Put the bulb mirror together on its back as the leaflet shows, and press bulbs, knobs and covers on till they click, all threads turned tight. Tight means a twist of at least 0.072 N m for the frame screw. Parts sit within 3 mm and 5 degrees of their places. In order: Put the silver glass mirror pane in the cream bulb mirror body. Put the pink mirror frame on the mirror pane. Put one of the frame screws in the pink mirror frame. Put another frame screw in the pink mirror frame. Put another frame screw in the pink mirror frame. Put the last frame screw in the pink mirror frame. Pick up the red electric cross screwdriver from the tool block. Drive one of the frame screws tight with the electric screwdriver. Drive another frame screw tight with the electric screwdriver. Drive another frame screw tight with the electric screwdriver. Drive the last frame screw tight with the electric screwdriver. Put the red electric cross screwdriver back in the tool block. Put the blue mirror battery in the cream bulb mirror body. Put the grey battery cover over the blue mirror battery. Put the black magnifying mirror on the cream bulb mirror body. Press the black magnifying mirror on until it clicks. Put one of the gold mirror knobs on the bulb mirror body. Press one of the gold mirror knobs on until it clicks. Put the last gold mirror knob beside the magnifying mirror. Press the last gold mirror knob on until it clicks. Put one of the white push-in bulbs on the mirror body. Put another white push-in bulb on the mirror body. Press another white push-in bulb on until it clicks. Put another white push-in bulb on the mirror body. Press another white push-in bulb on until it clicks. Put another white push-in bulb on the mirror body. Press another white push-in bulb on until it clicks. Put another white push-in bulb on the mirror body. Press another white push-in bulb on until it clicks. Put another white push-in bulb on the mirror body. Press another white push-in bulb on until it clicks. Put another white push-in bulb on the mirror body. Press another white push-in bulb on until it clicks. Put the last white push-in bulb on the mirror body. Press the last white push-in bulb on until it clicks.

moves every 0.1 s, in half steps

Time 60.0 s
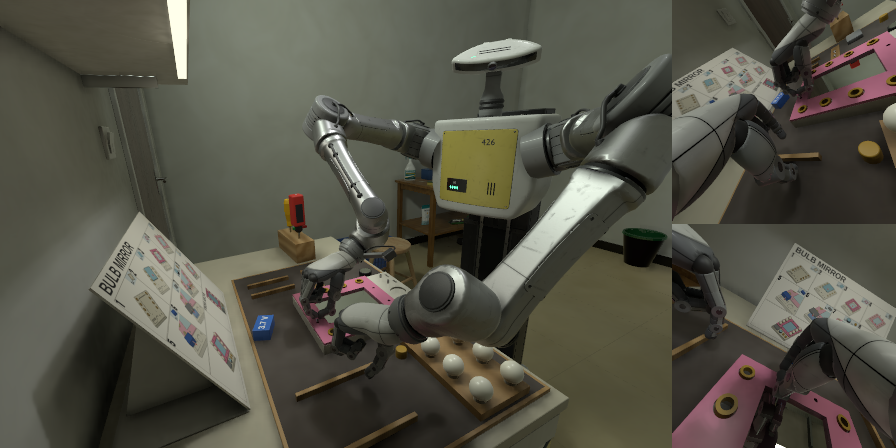C518 R485597389476593472415466459000t518543622i519559624m507547575r489545566e493495468 L504597358479597515580526446027t514479634i516419635m507453580r489457571e601501350

R501502501
R503504503
R503504503
R501504504
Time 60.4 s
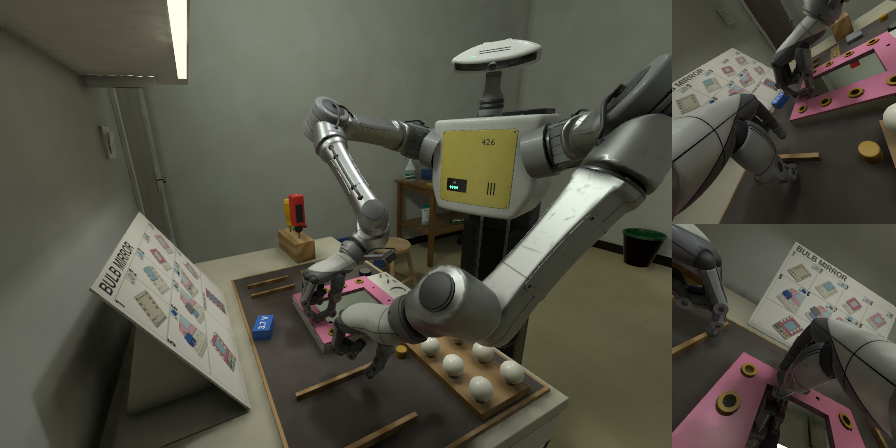C518 R485598390476593472415466459000t518543622i519559624m507547575r489545566e493496467 L504597358479597515580526446027t514479634i516419635m507453580r489457571e601501350

R500504503
R500504503502498496500
R503500503503498494500t500502499
R501498504503498494500t500501500i500499500
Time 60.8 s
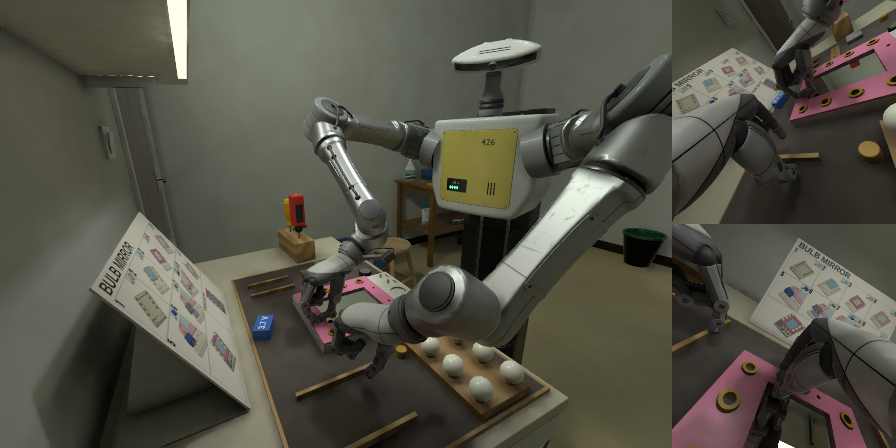C518 R485599390479594473415469458000t518542623i519559624m507547575r489545566e492496468 L504597358479597515580526446027t514479634i516419635m507453580r489457571e601501350

Rt500500499i500501500
Rt500499500
Ri500501500
Rt500499500i500501500
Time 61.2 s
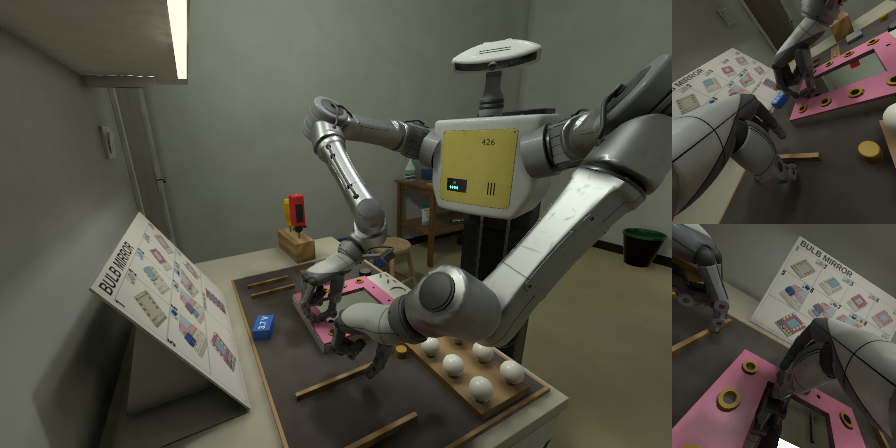C518 R485599390480594474415470457000t518541622i519560624m507547575r489545566e492496469 L504597358479597515580526446027t514479634i516419635m507453580r489457571e601501350

Rt499497500i499503500
Rt499496500i499505500
Ri499504500r500500501
Ri500501500m500500502r500499503
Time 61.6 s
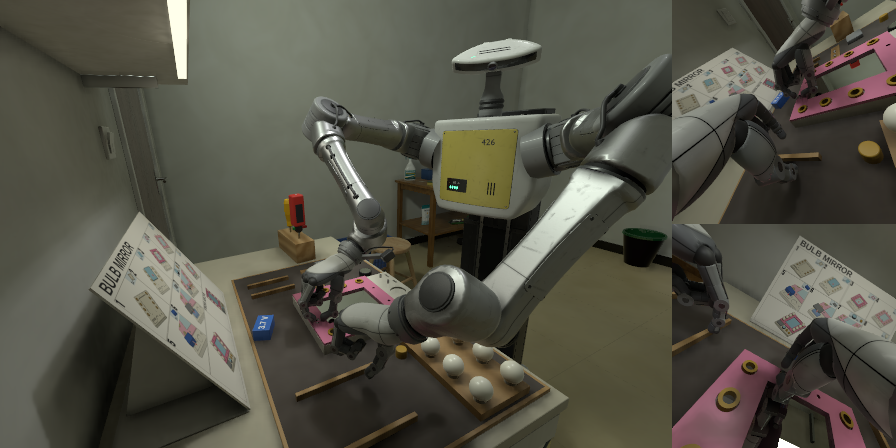C518 R485599390480594474415470457002t518538622i518565624m507547575r489545566e492496469 L504597358479597515580526446027t514479634i516419635m507453580r489457571e601501350

Rr500499504
Rm500500502
R500496503m500500502r500500502
Rm500500502
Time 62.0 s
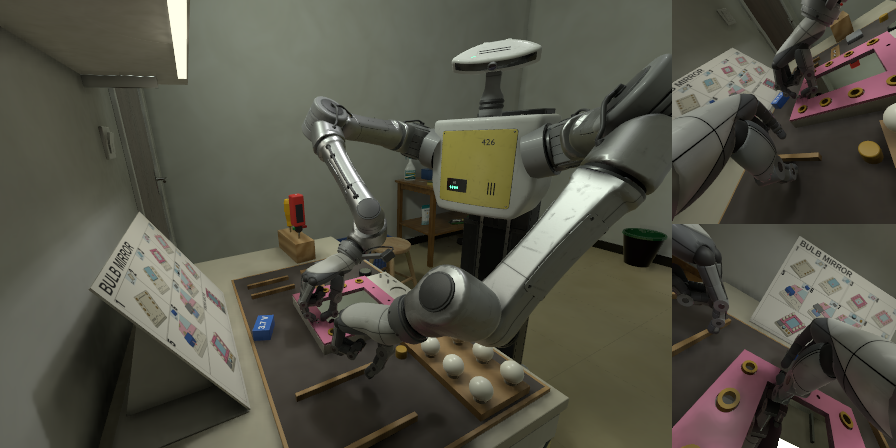C518 R485598390480594474415470457002t517537622i519564624m507546577r489544570e492496469 L504597358479597515580526446027t514479634i516419635m507453580r489457571e601501350

Rm500500502r500500501
Rm500500502
Rm500501502
R501496501
R501490501
R500484506
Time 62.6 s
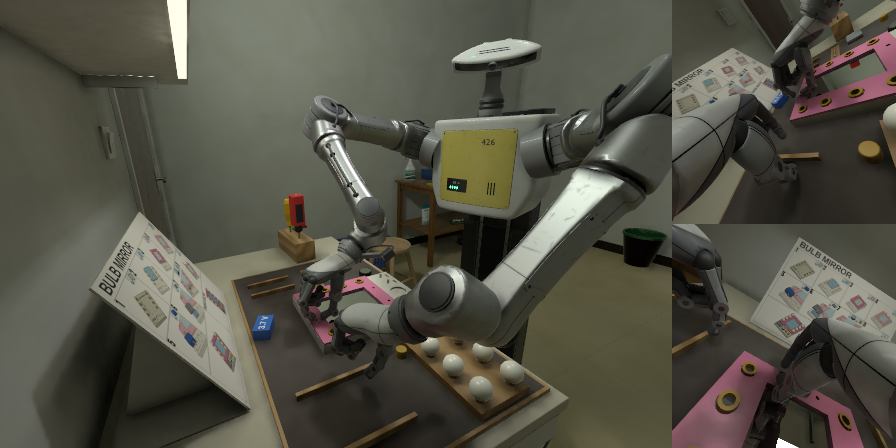C518 R485597390480594474415470457002t517537622i519564624m507547580r489544571e492495469 L504597358479597515580526446027t514479634i516419635m507453580r489457571e601501350

R496478523
R494478544500502500500
R490484575500508497500
R485492599502512496500e474478552
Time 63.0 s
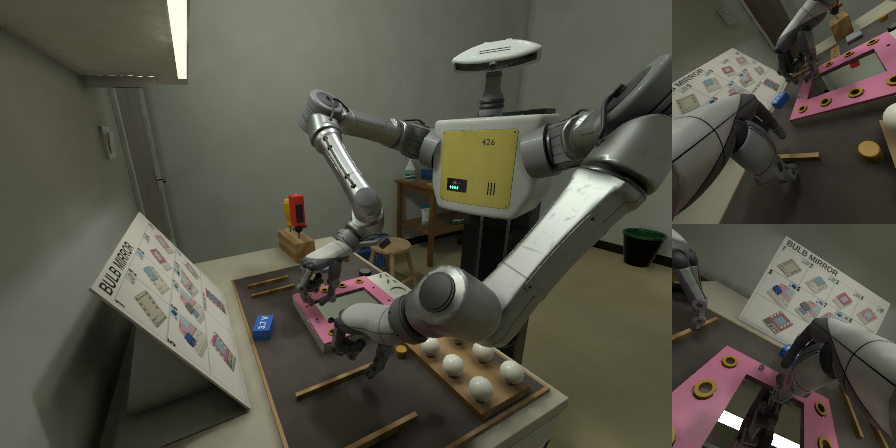C518 R484594401480594474413470460002t517537622i519564624m507547580r489544571e489491475 L504597358479597515580526446027t514479634i516419635m507453580r489457571e601501350

R481496611503514494500e473480559
R482498613503514494500e472484561
R482500613502516493500
R484502611502516493500
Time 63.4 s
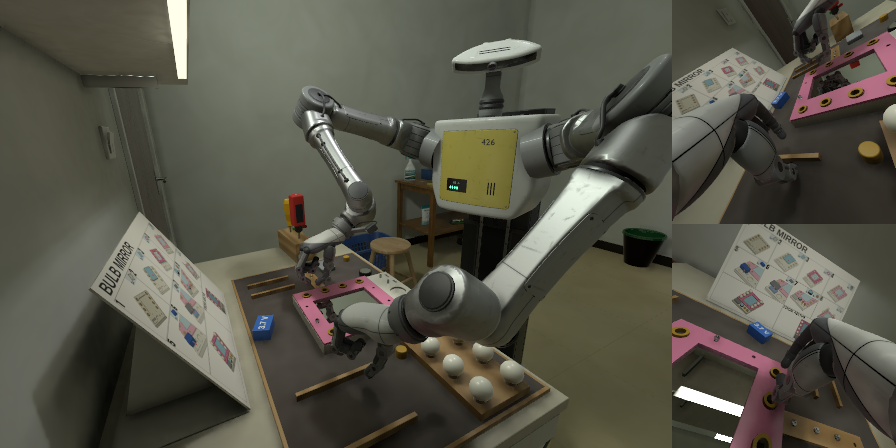C518 R480594423481595477408474469002t517537622i519564624m507547580r489544571e484487488 L504597358479597515580526446027t514479634i516419635m507453580r489457571e601501350

R484502611503514494500
R484502611503514494500
R484508611503516494500e482496569
R485518604503514494500
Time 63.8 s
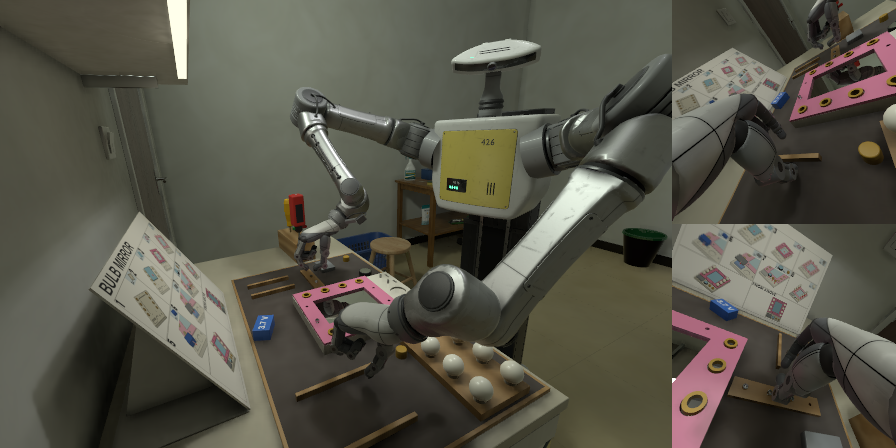C518 R477595446483596480405478478002t517537622i519564624m507547580r489544571e479485504 L504597358479597515580526446027t514479634i516419635m507453580r489457571e601501350

R490530575504510496500
R494536541
R498524516
R501508504
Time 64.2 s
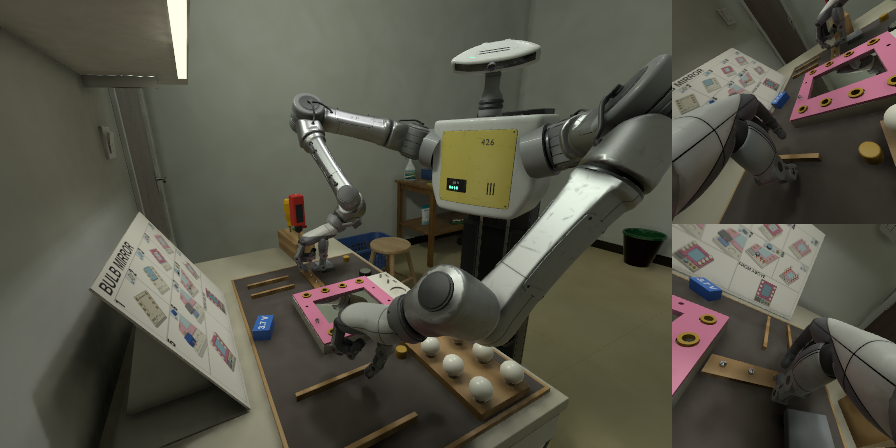C518 R475601454484597482404480481002t517537622i519564624m507547580r489544571e476489509 L504597358479597515580526446027t514479634i516419635m507453580r489457571e601501350

hold
hold
hold
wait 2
R501498499
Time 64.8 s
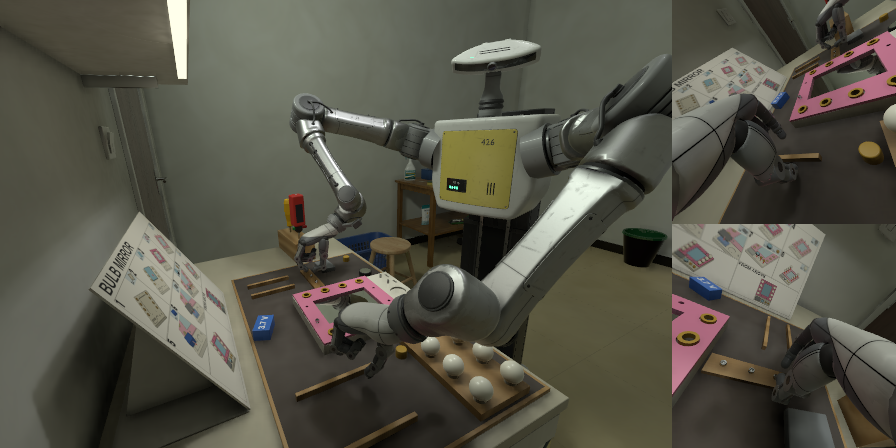C518 R475601454484597482404480481002t517537622i519564624m507547580r489544571e476489509 L504597358479597515580526446027t514479634i516419635m507453580r489457571e601501350

hold
hold
hold
R503508500
R503518497
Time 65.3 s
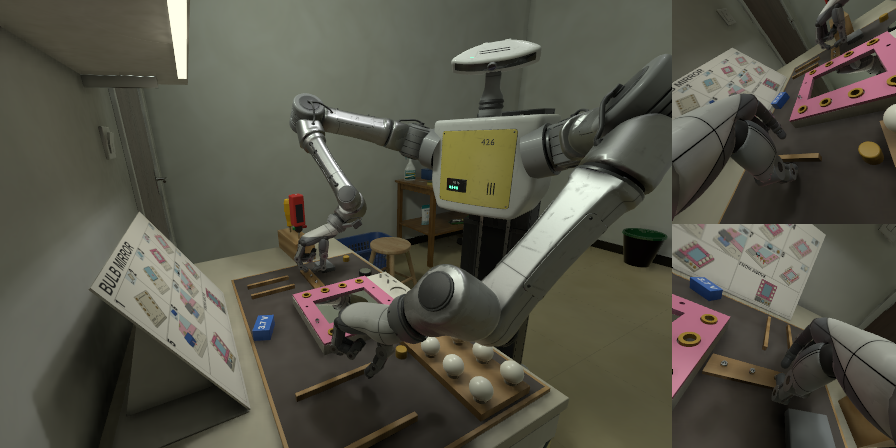C518 R476601454484597482404480481002t517537622i519564624m507547580r489544571e476490509 L504597358479597515580526446027t514479634i516419635m507453580r489457571e601501350

R503520497
R501514499
hold
hold
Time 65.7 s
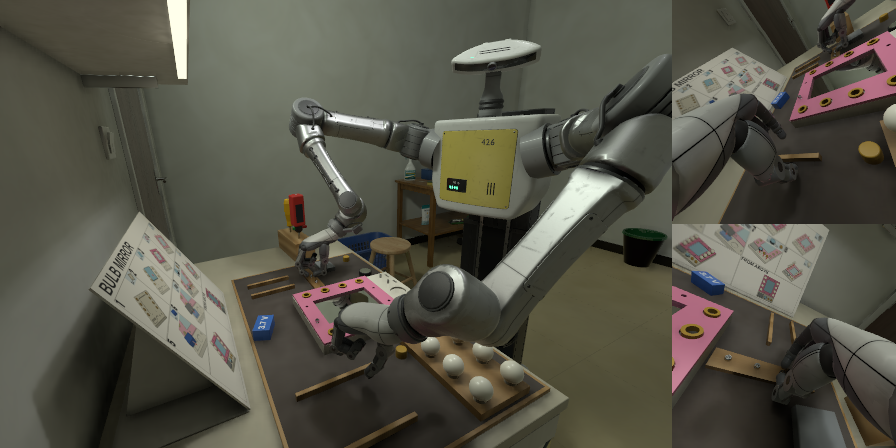C518 R476604453484597482404480481001t518538622i519564624m507547580r489544571e476492507 L504597358479597515580526446027t514479634i516419635m507453580r489457571e601501350

Rt500501500i500498499
Rt501504501i501494500
hold
Rt501504500i501495500
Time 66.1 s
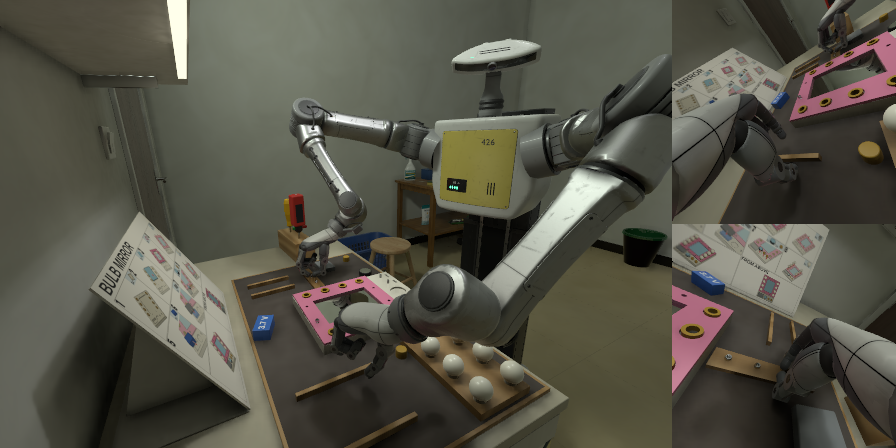C518 R476604453484597482404480481000t518540622i519561624m507547580r489544571e476492507 L504597358479597515580526446027t514479634i516419635m507453580r489457571e601501350

Rt500501500i500498499
Rt500502499i500497498m500500498r500500498
R501500501499500501500m500500497r500500497
R501500501497500508500m500500496r500500497
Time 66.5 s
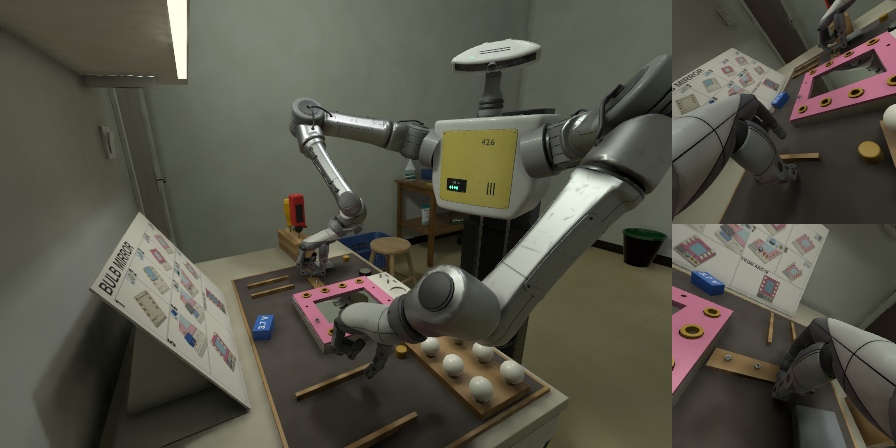C518 R476604453483597482404480481000t518542622i519560624m507547578r489544569e476493507 L504597358479597515580526446027t514479634i516419635m507453580r489457571e601501350

R504500502497500514500r500500498
R504500502497500520500i500498499m500500498
R504498502495500524500r500501499
R506494503495500521500i500498499
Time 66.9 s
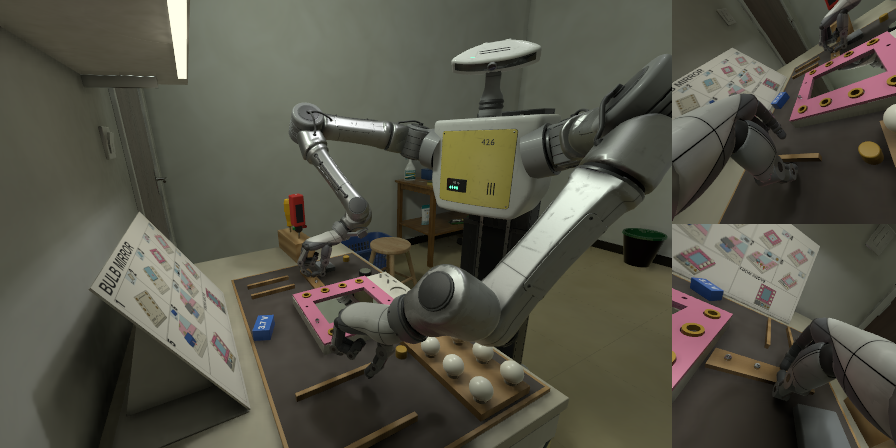C518 R476604453471594479407468482000t518542622i519559623m507547575r489544567e476497502 L504597358479597515580526446027t514479634i516419635m507453580r489457571e601501350

R506488503497502517500
R503482503498502510500
R501474501
R501460499
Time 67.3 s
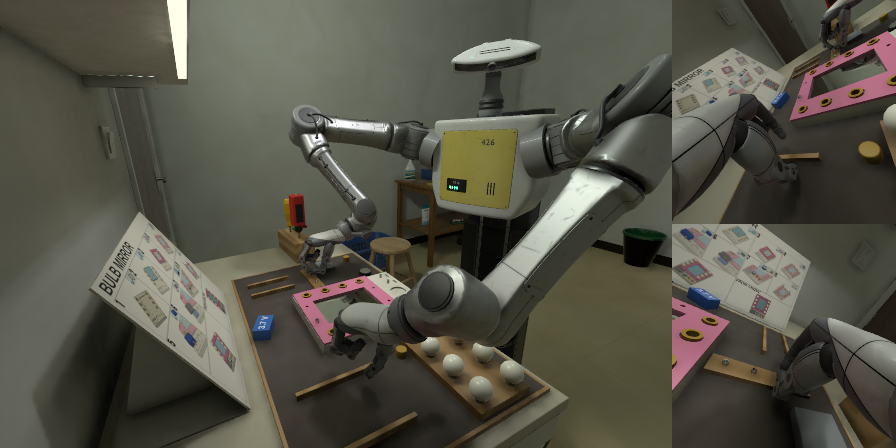C518 R476601453464591478410460483000t518542622i519559623m507547575r489545567e476498500 L504597358479597515580526446027t514479634i516419635m507453580r489457571e601501350

R507450493e508456503
R532452473500498500500e516464474
R558462451500498497500
R574478436
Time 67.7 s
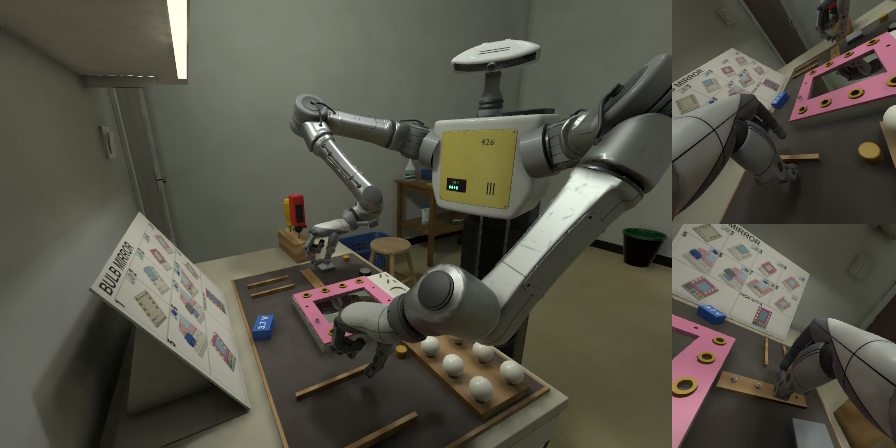C518 R482592448465591477410461482000t518542622i519559623m507547575r489545567e479491496 L504597358479597515580526446027t514479634i516419635m507453580r489457571e601501350

R579490432501498499500
R580496433501498499500
R579498435500498497500
R579500435499498496500
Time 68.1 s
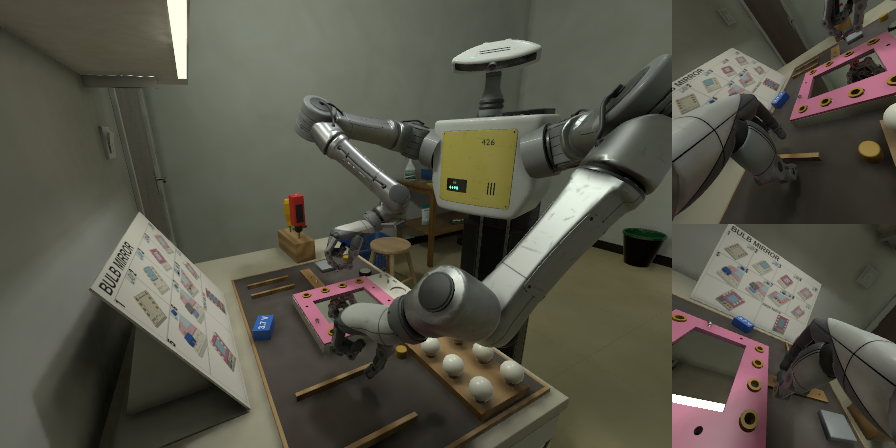C518 R498590433466592478409462481000t518542622i519559623m507547575r489545567e486494479 L504597358479597515580526446027t514479634i516419635m507453580r489457571e601501350

R579500435
R580498433500498497500e556504420
R579500435502498496500e569492419
R579506435e568506426
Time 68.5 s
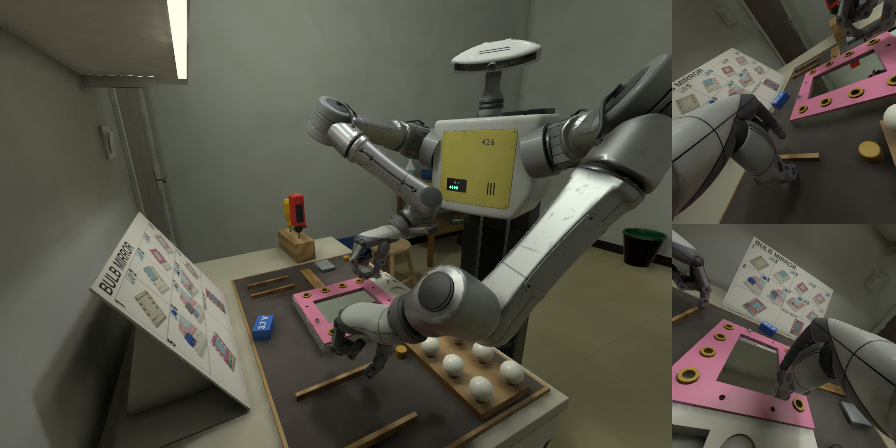C518 R514591419469592478409464480000t518542622i519559623m507547575r489545567e498496462 L504597358479597515580526446027t514479634i516419635m507453580r489457571e601501350

R574512439500498497500
R552520456
R530526477
R512520492499498499500
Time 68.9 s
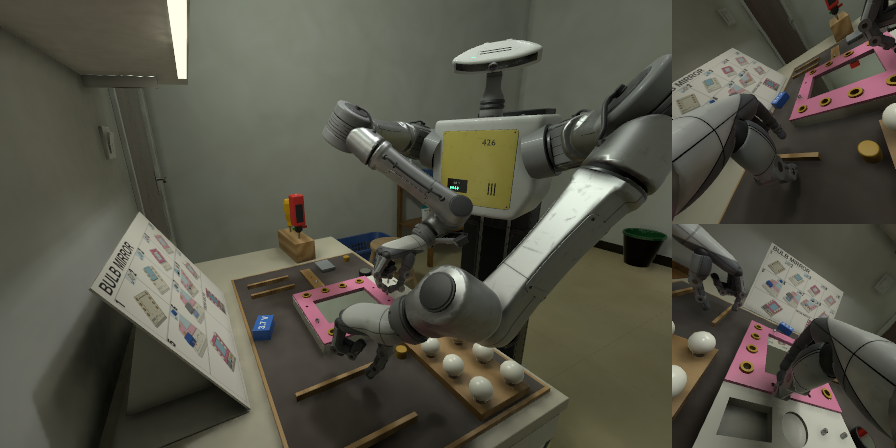C518 R526595409470593478409465480000t518542622i519559623m507547575r489545567e507501452 L504597358479597515580526446027t514479634i516419635m507453580r489457571e601501350

hold
hold
hold
hold
hold
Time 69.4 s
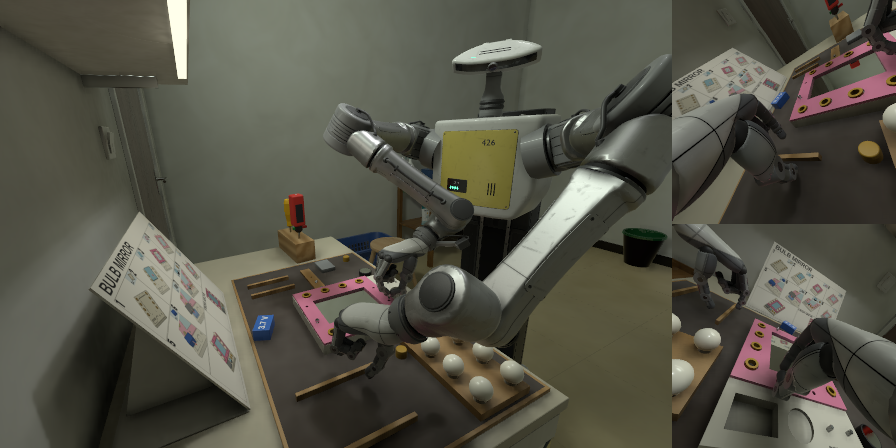C518 R526596409470593478408466479000t518542622i519559623m507547575r489545567e507502451 L504597358479597515580526446027t514479634i516419635m507453580r489457571e601501350

R498498504
hold
hold
hold
R501500501
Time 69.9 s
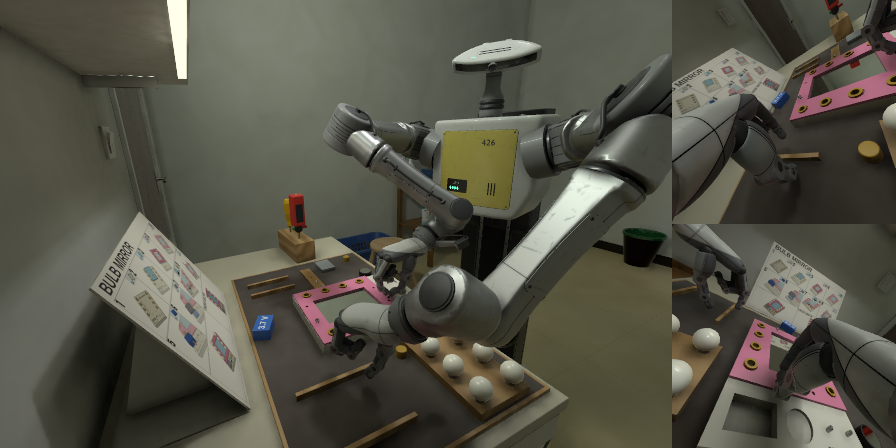C518 R526596409470593478408466479000t518542622i519559623m507547575r489545567e507502452 L504597358479597515580526446027t514479634i516419635m507453580r489457571e601501350

R501502501
hold
R500504503
R500506503
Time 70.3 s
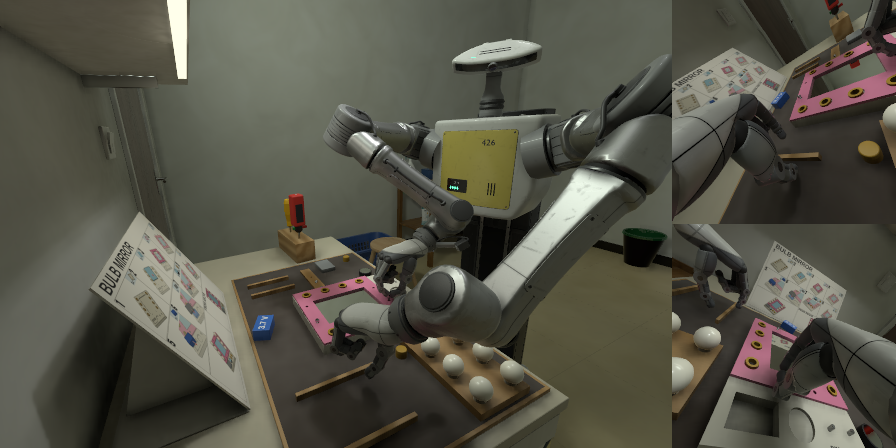C518 R526597409470593478409466479000t518542622i519559623m507547575r489545567e507503451 L504597358479597515580526446027t514479634i516419635m507453580r489457571e601501350

R500506503
R501504504
R501504504
R503504503502500496500
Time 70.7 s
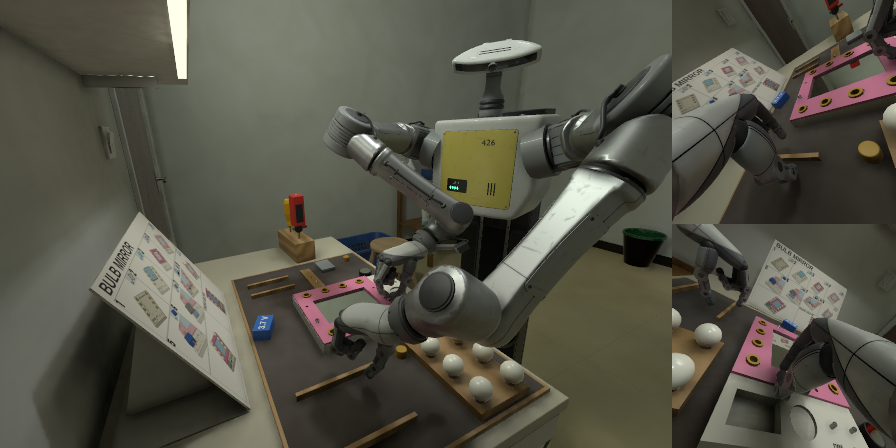C518 R526598409470593478408466479000t518542622i519559623m507547575r489545567e508504451 L504597358479597515580526446027t514479634i516419635m507453580r489457571e601501350

R503502503502500493500
R500498503502498493500t500501500i500499500
R500498503t500500499i500501500
Rt500499500
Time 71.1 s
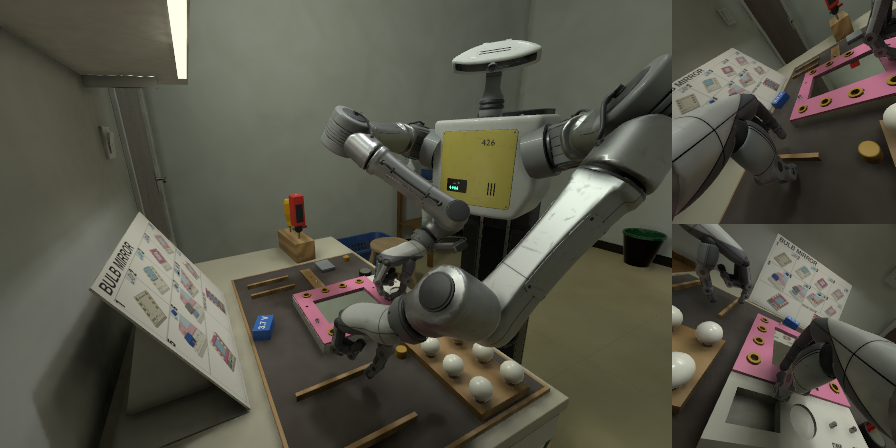C518 R526599409474594479407470478000t518541622i519559623m507547575r489545567e506503452 L504597358479597515580526446027t514479634i516419635m507453580r489457571e601501350

Ri500502500
Rt500499500
Rt500497500i500503500
hold
Rm500500502r500499502
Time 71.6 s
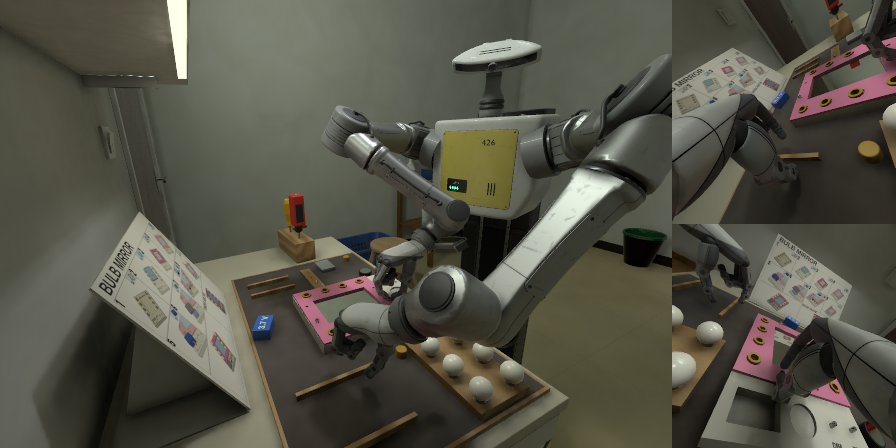C518 R526599409474594479407470478001t518538622i519563623m507547575r489545567e506503452 L504597358479597515580526446027t514479634i516419635m507453580r489457571e601501350

Ri499502500r500499503
Rm500500502r500499503
Rm500500502r500500503
R500496503m500500502
Rm500500502r500500501
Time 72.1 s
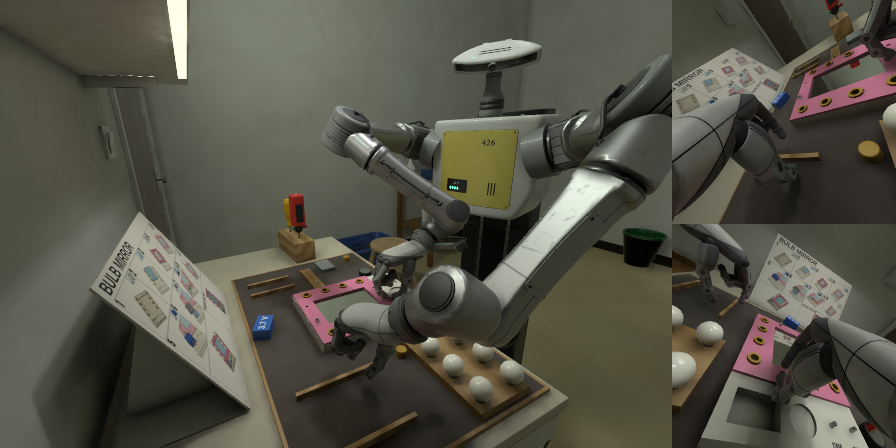C518 R526599409474594479407470478002t518538622i519564624m507547578r489544571e506503452 L504597358479597515580526446027t514479634i516419635m507453580r489457571e601501350

hold
Rm499500501
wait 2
R500490503m500500501
R498482504
R488478514
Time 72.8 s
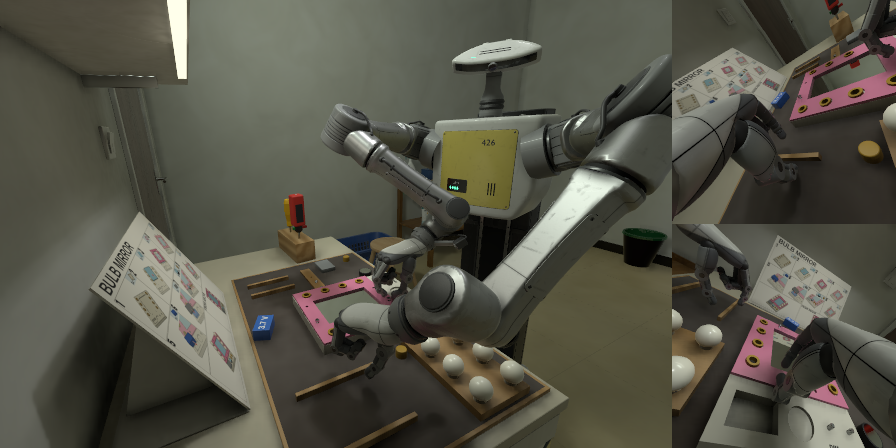C518 R526597409474594479407470478002t518538622i519565624m507547580r489544571e506502453 L504597358479597515580526446027t514479634i516419635m507453580r489457571e601501350

R471480527
R448484544500502497500
R429490556500502494500
R419496565
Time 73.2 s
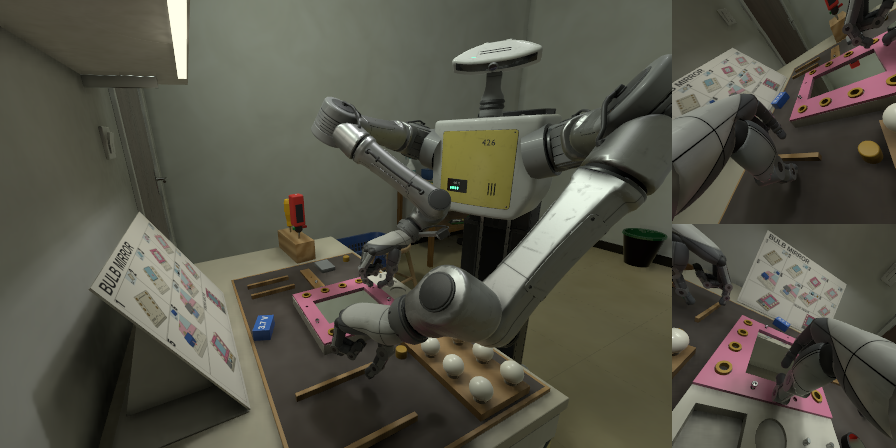C518 R519594415475595479407471478002t518538622i519565624m507547580r489544571e498496462 L504597358479597515580526446027t514479634i516419635m507453580r489457571e601501350

R419498565502500496500
R420498564503500494500
R420498564502500493500
R420498567500502494500
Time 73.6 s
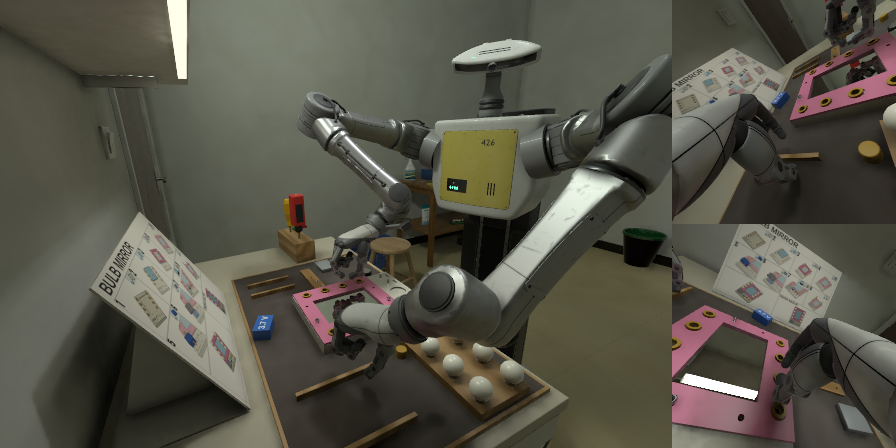C518 R500594429480596480406475478002t518538622i519565624m507547580r489544571e486491480 L504597358479597515580526446027t514479634i516419635m507453580r489457571e601501350

R419500565502502496500
R422510562503500494500
R426520558502500496500
R449528542500500497500
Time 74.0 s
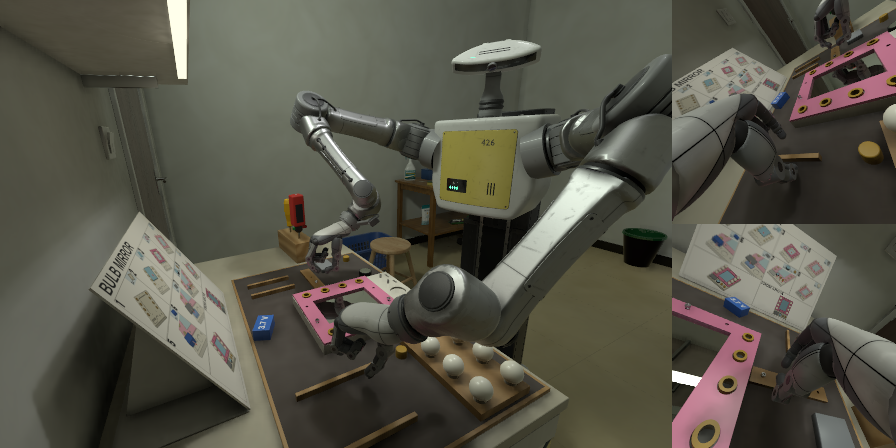C518 R483596442483597481405479478002t518538622i519565624m507547580r489544571e479489500 L504597358479597515580526446027t514479634i516419635m507453580r489457571e601501350

R474530522
R493522510
R500508503500502500500
hold
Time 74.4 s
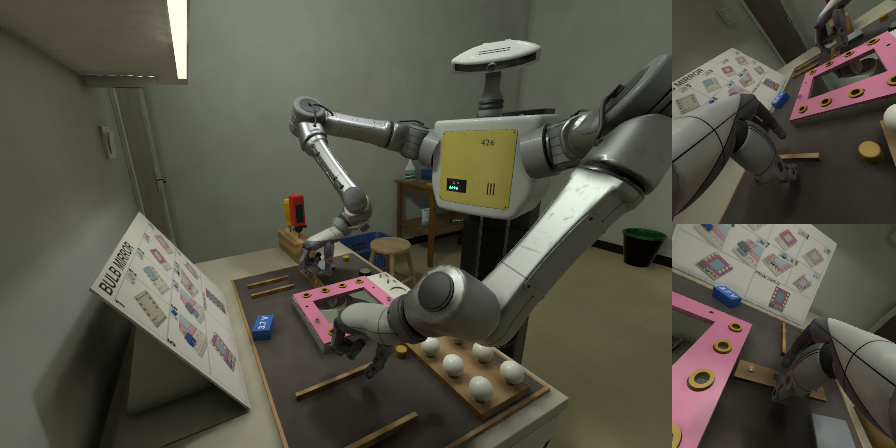C518 R480601445484597481404480478002t518538622i519565624m507547580r489544571e477492503 L504597358479597515580526446027t514479634i516419635m507453580r489457571e601501350

R503498500500500500500
hold
R503506497
R503514494
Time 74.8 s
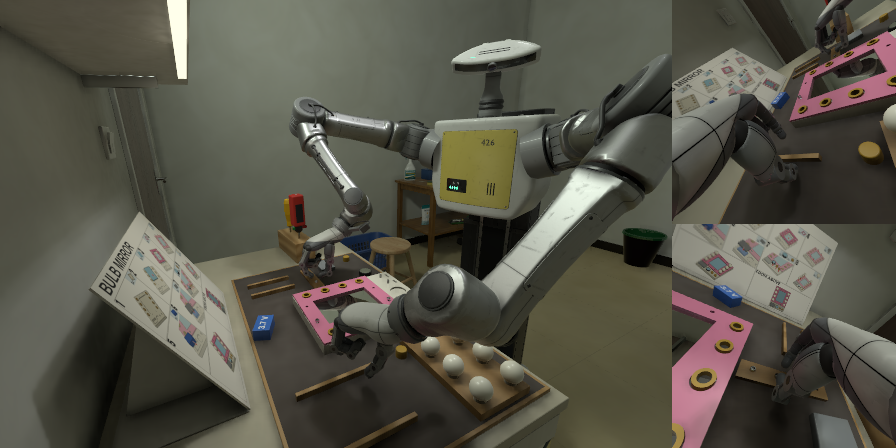C518 R480602445484597481404480478002t518538622i519565624m507547580r489544571e477492503 L504597358479597515580526446027t514479634i516419635m507453580r489457571e601501350

R503518494
R501514499
Re502504490
R501500501
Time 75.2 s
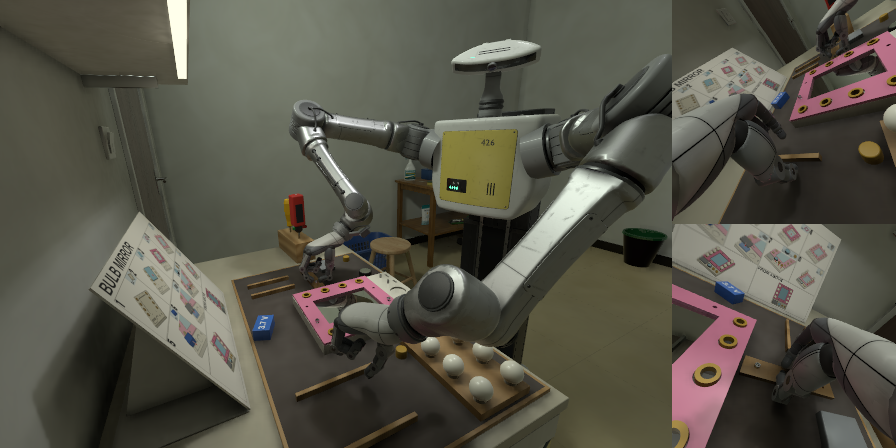C518 R480604444484597481404480478001t518538622i519565624m507547580r489544571e477495501 L504597358479597515580526446027t514479634i516419635m507453580r489457571e601501350

hold
Rt500501500i500498500
Rt501504500i501495500
R501500501
Rt501504500i501495500
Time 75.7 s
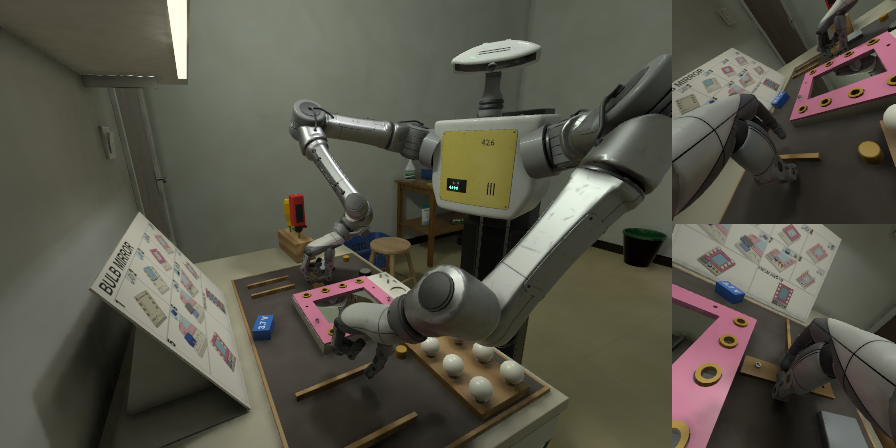C518 R480604444484597481404480478000t518541622i519561624m507547580r489544571e477494500 L504597358479597515580526446027t514479634i516419635m507453580r489457571e601501350

Rt500499501i500499500
Rt500501500i500497499m500500499r500500499
Rt500501499m500500497r500500497
R501498501498500507500t500503499
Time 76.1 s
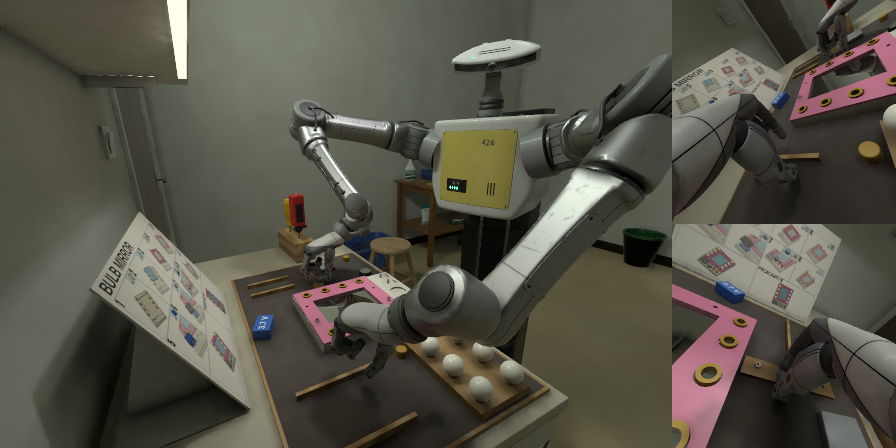C518 R480604444484597481405480478000t518541622i519560624m507547578r489544569e477494500 L504597358479597515580526446027t514479634i516419635m507453580r489457571e601501350

R501498501495500515500i500497499m500500497r500500497
R504500502495500521500m500500497
R506498503495500524500r500501498
R506494503495500521500
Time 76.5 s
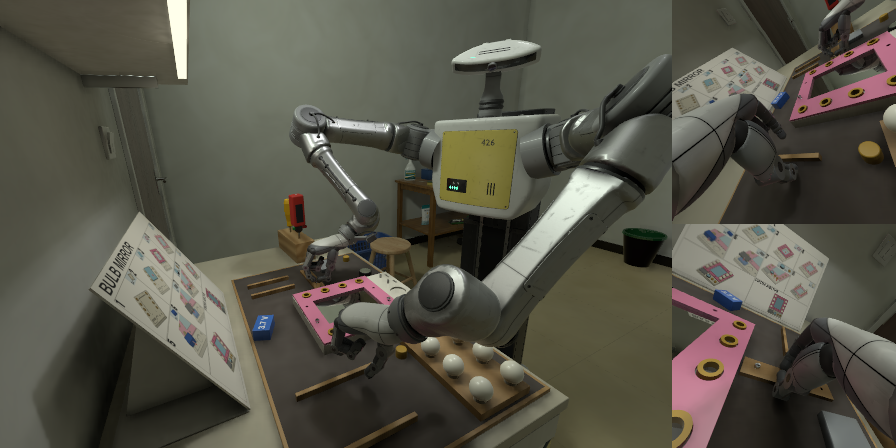C518 R480604444470593478409465479000t518542622i519559624m507547575r489544567e478499495 L504597358479597515580526446027t514479634i516419635m507453580r489457571e601501350

R504488502495500515500
R501482501
R500474500500500503500
R500460497
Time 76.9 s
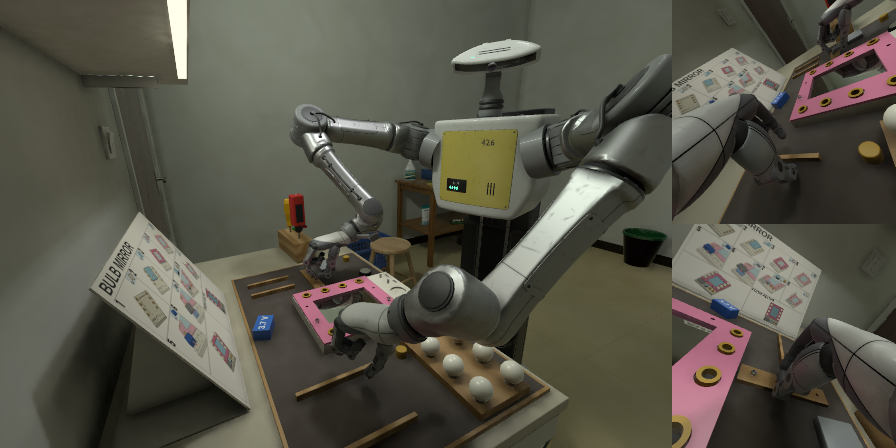C518 R480600444466591476410461479000t518542622i519559624m507547575r489545566e478498493 L504597358479597515580526446027t514479634i516419635m507453580r489457571e601501350

R500448489500496500500
R499450455501490499500
R496462419503486497500
R494478394502482496500
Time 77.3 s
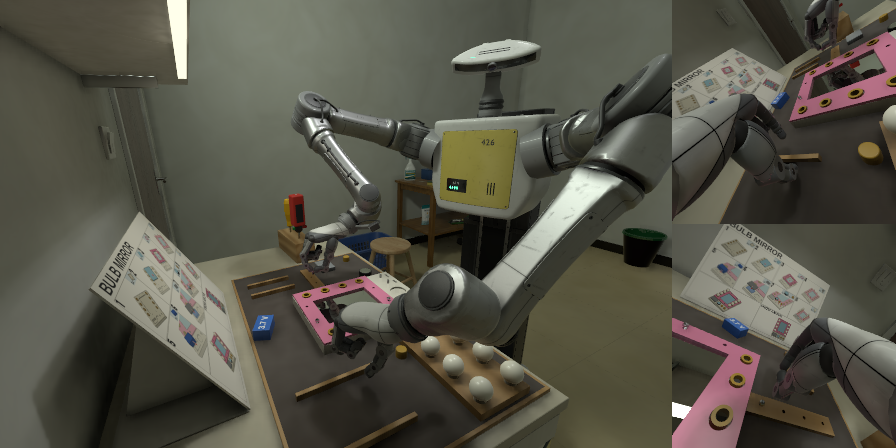C518 R479591432468592475412462472000t518542622i519559624m507547575r489545566e481489493 L504597358479597515580526446027t514479634i516419635m507453580r489457571e601501350

R495490389500482494500
R495502389500482494500
R495510398500482497500e517510454
R498520425500486497500
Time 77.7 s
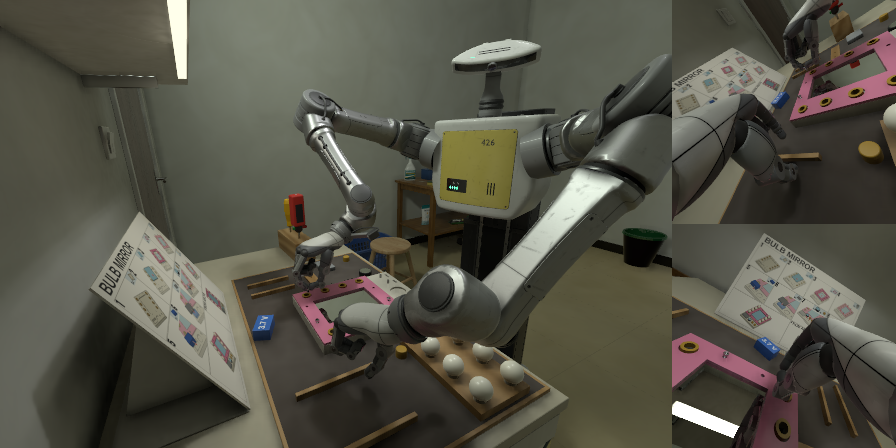C518 R478592410474593473415465461000t518542622i519559624m507547575r489545566e484489484 L504597358479597515580526446027t514479634i516419635m507453580r489457571e601501350

R500526456499492499500
R501520483499496499500
R500508497
hold
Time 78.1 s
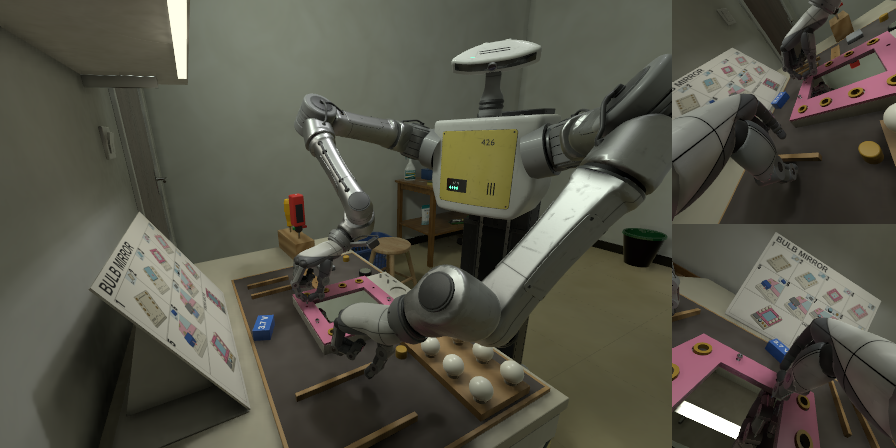C518 R478596406476593472415466459000t518542622i519559624m507547575r489545566e485493481 L504597358479597515580526446027t514479634i516419635m507453580r489457571e601501350

hold
R499502501
R496504498
R497504500
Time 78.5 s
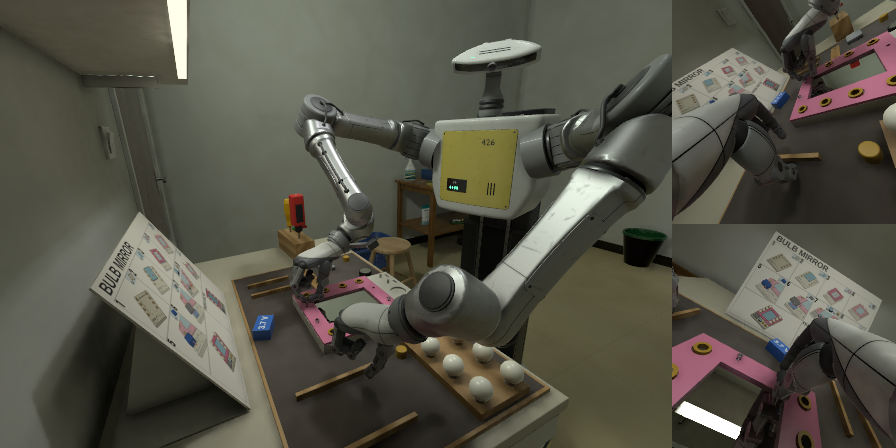C518 R478596405476593472416466459000t518542622i519559624m507547575r489545566e485493481 L504597358479597515580526446027t514479634i516419635m507453580r489457571e601501350

R500504500
R503506503
R503506503
R501506504
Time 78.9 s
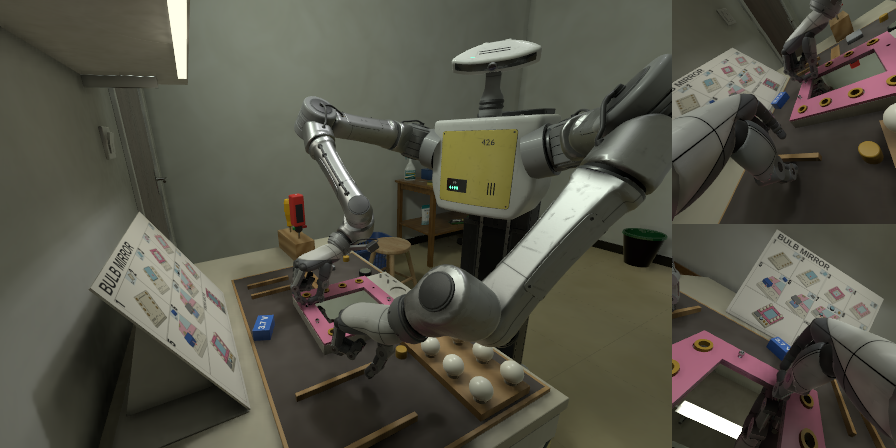C518 R478598405476593472416466459000t518542622i519559624m507547575r489545566e485494480 L504597358479597515580526446027t514479634i516419635m507453580r489457571e601501350

R500504503
R500502503502500496500
R500500503503498492500t499501499
Ri500499500
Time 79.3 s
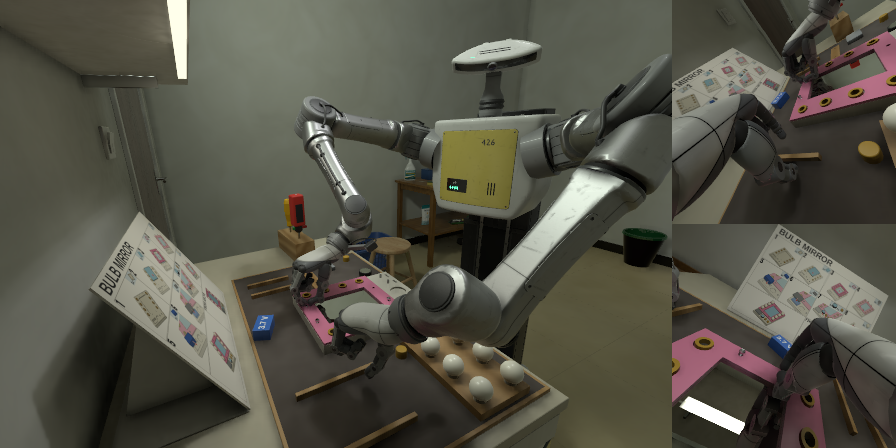C518 R478599405479594473415469458000t518541622i519559624m507547575r489545566e485494481 L504597358479597515580526446027t514479634i516419635m507453580r489457571e601501350

Rt500499500i500501500
hold
Rt500499500i500502500
Rt500498500
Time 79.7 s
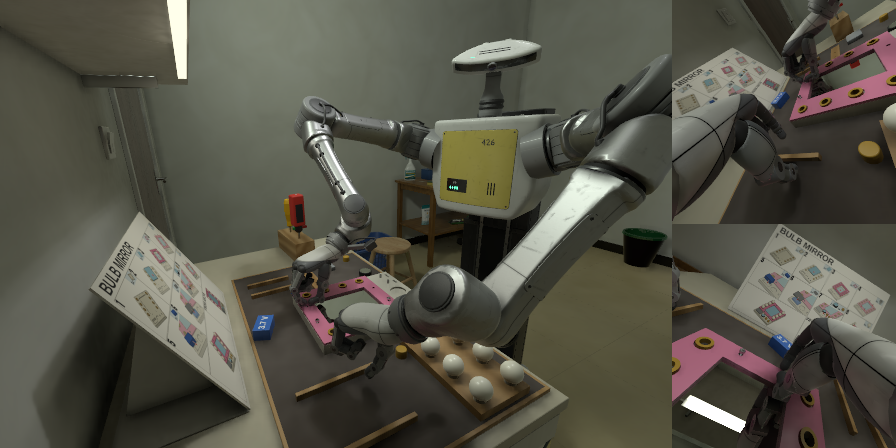C518 R478599405480594473415470458000t518540622i519560624m507547575r489545566e485494481 L504597358479597515580526446027t514479634i516419635m507453580r489457571e601501350

Rt499497500i499504500
hold
Rm500500501r500500501
Rm500500502r500499502
hold
Rm500500502
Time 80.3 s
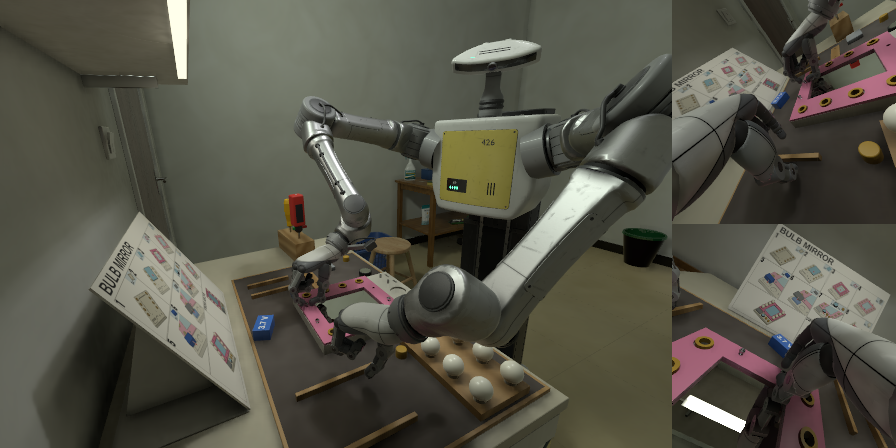C518 R478599405480594473415470458001t518538622i519564624m507547576r489544568e485494481 L504597358479597515580526446027t514479634i516419635m507453580r489457571e601501350

R501496501m500500502r500500502
Rm500500502r500500502
Rm500500502r500500502
Rm500500502r500500502
hold
R500496503
